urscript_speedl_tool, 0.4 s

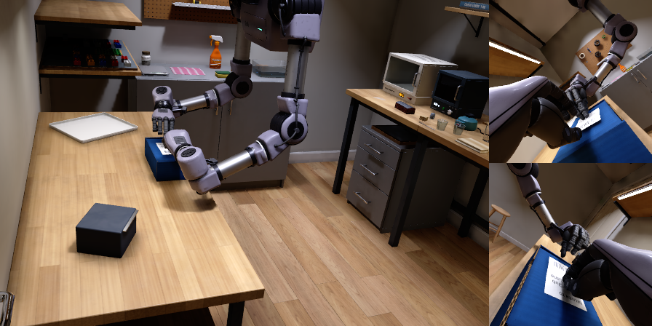R -207 585 1445, 10 84 -53, 17 -54 -82, 0, tips 16 49 122, 21 57 127, 5 51 124, -11 41 62, -27 39 56. L -164 560 1339, -30 66 69, 25 75 -61, 21, tips 15 -29 125, 22 -65 126, 5 -65 125, -11 -40 66, -27 -38 59. Base. Camera 1485, 4 40 92, 99 -11 0

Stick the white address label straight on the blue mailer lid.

speedl(in_tool([0.000, 0.017, -0.024, 0.00, 0.00, 0.00]), a=5) # right
rq_move(254) # right
set_thumb([0.000, 0.000, 0.000]) # right
set_index([0.000, 0.000, 0.000]) # right
set_middle([0.000, 0.000, 0.000]) # right
set_ring([0.000, 0.000, 0.000]) # right
set_little([0.000, 0.000, 0.000]) # right
speedl(in_tool([0.005, -0.007, -0.001, -0.19, -0.06, -0.09]), a=5) # left
rq_move(207) # left
set_thumb([0.000, -0.005, 0.000]) # left
set_index([0.000, 0.003, 0.000]) # left
set_middle([0.000, 0.000, 0.000]) # left
set_ring([0.000, 0.000, 0.000]) # left
set_little([0.000, 0.000, 0.000]) # left
set_base([0.000, 0.000, 0.000])
